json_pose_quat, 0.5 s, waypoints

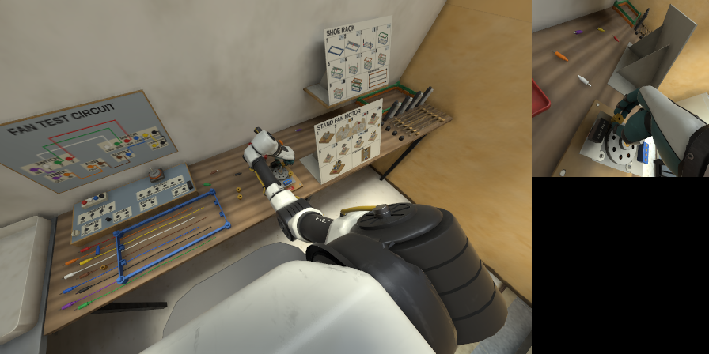R 489 -371 892, -1 0 -100, -5 -100 0, 12, tips 16 34 123, 23 62 125, 6 61 124, -10 40 64, -21 40 58. Base. Head -29 55. Camera 54 -36 1553, 50 -28 -82, -49 -87 0
{"arm": {"position": [0.489, -0.371, 0.892], "rotation": [0.002, -1.000, 0.024, 0.004], "gripper": 0.012, "thumb": [0.016, 0.034, 0.123], "index": [0.023, 0.062, 0.125], "middle": [0.006, 0.061, 0.124], "ring": [-0.010, 0.040, 0.064], "little": [-0.021, 0.040, 0.058]}, "base": [0.000, 0.000, 0.000], "head": [-0.507, 0.958]}

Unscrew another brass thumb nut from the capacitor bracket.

{"arm": {"position": [0.488, -0.373, 0.893], "rotation": [0.000, -0.839, -0.544, 0.000], "gripper": 0.000, "thumb": [0.018, 0.060, 0.113], "index": [0.021, 0.048, 0.120], "middle": [0.006, 0.051, 0.120], "ring": [-0.010, 0.041, 0.058], "little": [-0.021, 0.040, 0.053]}, "head": [-0.511, 0.957]}
